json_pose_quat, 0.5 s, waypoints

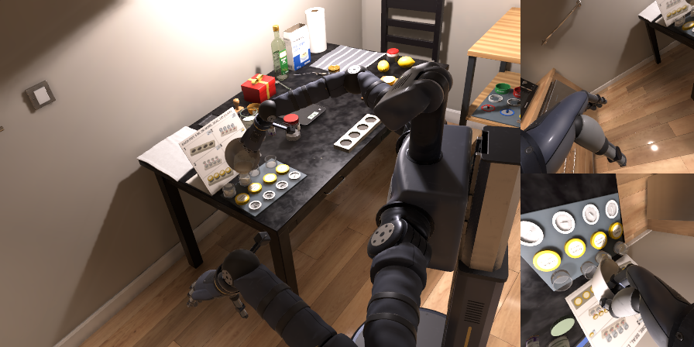R 691 -371 901, 45 -65 -61, 29 76 -58, 0, tips 15 39 124, 21 55 125, 4 50 125, -12 49 122, -28 52 109. L 430 399 1028, 0 0 -100, -99 17 0, 96, tips 15 12 123, 21 -106 124, 4 -106 125, -13 -107 122, -28 -104 102. Base. Camera -2 895 1875, 38 -69 -61, -92 -37 -15
{"right": {"position": [0.691, -0.371, 0.901], "rotation": [0.275, 0.059, 0.896, -0.343], "gripper": 0.000, "thumb": [0.015, 0.039, 0.124], "index": [0.021, 0.055, 0.125], "middle": [0.004, 0.050, 0.125], "ring": [-0.012, 0.049, 0.122], "little": [-0.028, 0.052, 0.109]}, "left": {"position": [0.430, 0.399, 1.028], "rotation": [0.000, 0.644, -0.765, 0.000], "gripper": 0.096, "thumb": [0.015, 0.012, 0.123], "index": [0.021, -0.106, 0.124], "middle": [0.004, -0.106, 0.125], "ring": [-0.013, -0.107, 0.122], "little": [-0.028, -0.104, 0.102]}, "base": [0.000, 0.000, 0.000]}

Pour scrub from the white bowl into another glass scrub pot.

{"right": {"position": [0.692, -0.379, 0.900], "rotation": [0.270, 0.066, 0.922, -0.268], "thumb": [0.011, 0.064, 0.112], "index": [0.020, 0.043, 0.120], "middle": [0.004, 0.044, 0.122], "ring": [-0.011, 0.044, 0.119], "little": [-0.028, 0.050, 0.108]}, "left": {"position": [0.430, 0.400, 1.028]}}
